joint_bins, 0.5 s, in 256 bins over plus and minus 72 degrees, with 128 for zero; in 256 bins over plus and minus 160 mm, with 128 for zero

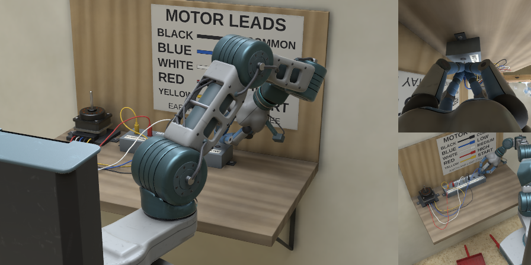R joints 16 11 38 83 -70 44 -90, 663 9 80, 17 67 -72, -56 67 49, 5, tips 0 -11 156, 11 0 157, 0 13 160, -13 0 160. Torso joints 518. Camera -833 -554 719, 86 36 -37, 39 -92 0

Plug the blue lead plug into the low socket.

130 128 134 127 124 123 125 0 128 128 128 128 128 128 128 128 128 128 128 128 128
